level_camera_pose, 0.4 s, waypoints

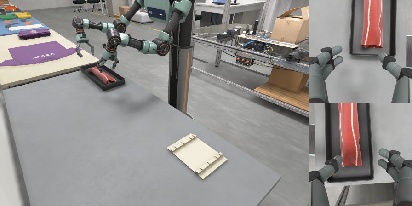R -509 468 1415, 24 88 -41, -79 -7 -61, 70, tips 0 -44 146, 12 43 147, -12 43 147. L -300 467 1143, -34 88 33, 79 7 61, 71, tips 0 44 146, 12 -43 147, -12 -43 147. Base. Camera 620, -1 54 84, 100 1 0
R373617604524588459421493439070t500500500i500500500m500500500 L425617536466588533579507561071t500500500i500500500m500500500 B500500500

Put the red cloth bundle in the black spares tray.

done
